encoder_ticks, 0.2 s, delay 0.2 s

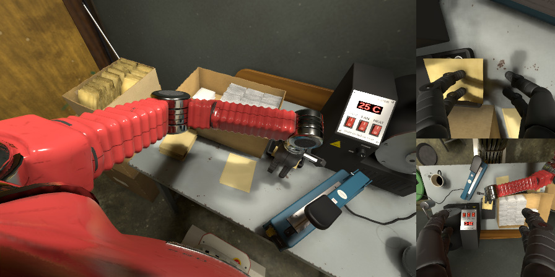R joints 135 20 -94 78 126 -107 -28, 468 -75 521, 0 0 -100, 0 100 0, 126, tips 18 -74 147, 18 74 147, -18 74 147, -18 -74 147. L joints 65 10 -81 91 49 -88 67, 500 -49 27, 23 -4 -97, -96 18 -23, 70, tips 18 42 146, 18 -44 146, -18 -45 147, -18 42 147. Torso joints 407. Camera 104 35 573, 54 28 -79, 47 -88 0
3581,2275,977,2933,3481,831,1730,126,18,-74,147,18,74,147,-18,74,147,-18,-74,147,2788,2161,1122,3080,2604,1048,2811,70,18,42,146,18,-44,146,-18,-45,147,-18,42,147,407

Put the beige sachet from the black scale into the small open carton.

3583,2275,978,2932,3482,829,1729,126,18,-74,147,18,74,147,-18,74,147,-18,-74,147,2794,2177,1112,3128,2624,1037,2808,66,18,42,146,18,-40,146,-18,-36,147,-18,42,147,406
